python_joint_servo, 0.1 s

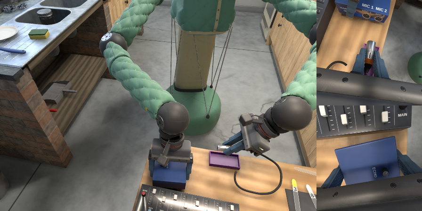R joints 72 28 -65 65 59 -84 37, 1052 -241 33, 26 -2 -97, -9 -100 0, 100. L joints 83 17 -84 58 112 -70 119, 997 -60 94, -6 -57 -82, -99 11 0, 18. Torso joints 612. Camera 1385 -270 665, -71 -1 -70, -1 100 -1
right.servo_j([1.254, 0.492, -1.143, 1.129, 1.036, -1.466, 0.643])
right.gripper.move(0.100)
left.servo_j([1.456, 0.292, -1.472, 1.019, 1.958, -1.218, 2.084])
left.gripper.move(0.018)
torso.move(0.612)

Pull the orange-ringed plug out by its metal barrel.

right.servo_j([1.245, 0.490, -1.144, 1.123, 1.036, -1.459, 0.640])
right.gripper.move(0.090)
left.servo_j([1.456, 0.316, -1.487, 1.045, 1.955, -1.216, 2.083])
left.gripper.move(0.000)
